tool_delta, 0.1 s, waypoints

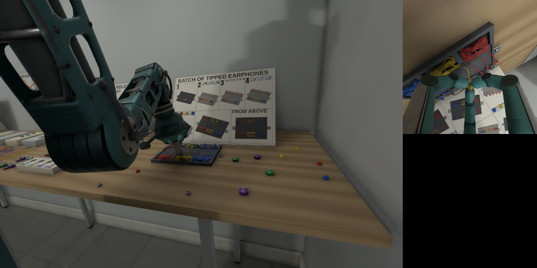R -102 209 579, 4 77 63, -26 -60 75, 8, tips 0 -12 135, 10 6 136, -11 6 136. Base. Camera 255, -3 30 95, 100 10 0

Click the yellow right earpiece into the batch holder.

R492508507499496534492t500502498i497498497m503498497 B500500500
